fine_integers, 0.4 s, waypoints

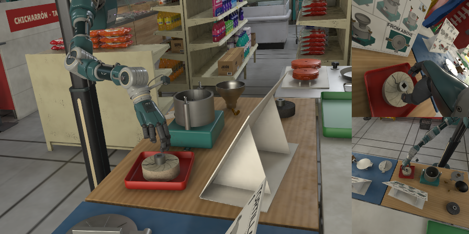R 437 -693 108, 0 1 -100, 60 -80 -1, 58, tips 15 10 125, 23 83 126, 6 83 125, -10 40 65, -21 39 59. Base. Camera 690 -1708 588, -17 92 -36, 98 15 -9
43676,-69341,10781,-29734,-9931,-8,5786,1460,1035,12462,2342,8305,12561,619,8337,12546,-1024,4016,6546,-2146,3926,5901,0,0,0

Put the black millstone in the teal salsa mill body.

52135,-58958,16768,-29308,-11194,30,5731,1407,1066,12460,2385,8275,12559,609,8318,12532,-1028,4022,6560,-2157,3930,5862,1,-4,-2
